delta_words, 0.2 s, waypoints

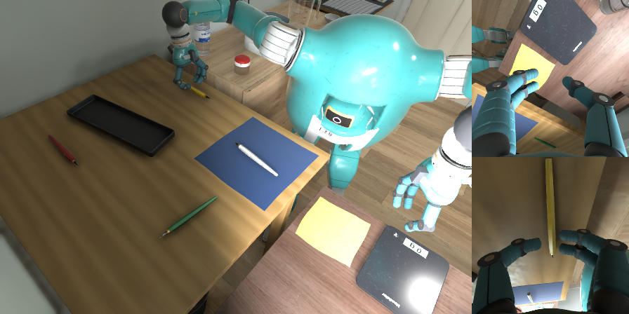R -111 595 882, 20 98 -7, 65 -8 76, 25, tips 0 -21 129, 12 21 131, -12 20 131. L 379 504 331, 0 100 1, -11 1 -99, 37, tips 0 28 146, 12 -26 147, -12 -26 147. Base. Camera 622, 4 73 68, 100 -6 0

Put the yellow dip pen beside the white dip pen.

R right 2 down 14 away 2 close 1t500500500i500500500m500500500 L right 0 close 1t500499499i500500500m500500500 B500500500
